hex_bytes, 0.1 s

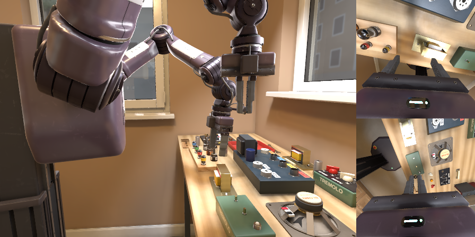R 153 48 451, 0 100 0, 99 0 -14, 9. L 136 215 674, -10 99 0, 18 2 -98, 85. Base. Camera 338, 0 15 99, 100 2 0

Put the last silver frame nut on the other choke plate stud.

800800800800800800EE981E6B17E67F68186D0449800800800
